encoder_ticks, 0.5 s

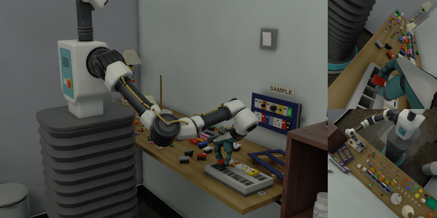R joints 17 47 84 84 -101 -85, 395 -416 80, 0 1 -100, 3 100 1, 19, tips 15 29 124, 23 63 125, 6 63 125, -10 43 56, -22 42 51. Torso joints 437. Base. Camera -540 -1443 682, 51 81 -27, 84 -54 -1
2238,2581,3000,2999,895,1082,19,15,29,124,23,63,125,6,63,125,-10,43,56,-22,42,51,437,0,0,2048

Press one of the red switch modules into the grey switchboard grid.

2244,2574,2990,2991,877,1060,5,16,41,121,22,57,123,6,57,122,-10,43,56,-22,42,51,437,0,0,2048
